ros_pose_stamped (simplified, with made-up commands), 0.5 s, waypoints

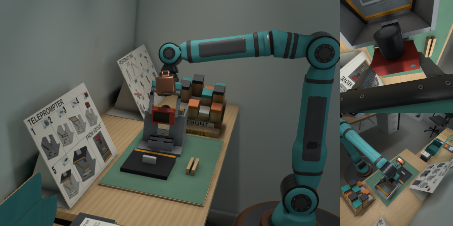R 639 -45 934, 5 30 -95, -98 20 1, 88. Base. Camera 764 1563 1542, -9 -93 -35, -99 6 10
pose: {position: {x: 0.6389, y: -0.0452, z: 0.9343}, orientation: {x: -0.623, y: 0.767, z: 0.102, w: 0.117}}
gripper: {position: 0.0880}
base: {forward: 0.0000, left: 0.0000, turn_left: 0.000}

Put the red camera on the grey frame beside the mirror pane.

pose: {position: {x: 0.6394, y: -0.0432, z: 0.8718}, orientation: {x: -0.625, y: 0.773, z: 0.087, w: 0.074}}
gripper: {position: 0.0780}
base: {forward: 0.0000, left: 0.0001, turn_left: 0.000}
